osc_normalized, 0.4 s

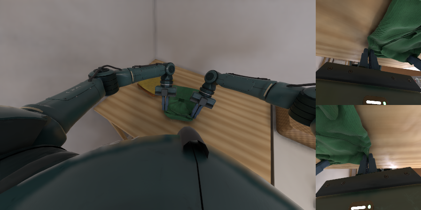R 436 -95 795, -54 19 -82, -16 -98 -12, 4. L 449 65 794, -56 -10 -82, 0 -99 12, 5. Base. Head 14 53. Camera 101 18 1277, 59 15 -79, 25 -97 0

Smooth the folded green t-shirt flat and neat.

[0.057, -0.009, -0.046, -0.002, -0.072, -0.008, 1.00, 0.060, -0.008, -0.051, -0.003, -0.083, -0.001, 0.87, 0.000, 0.000, 0.000, 0.000, 0.000]
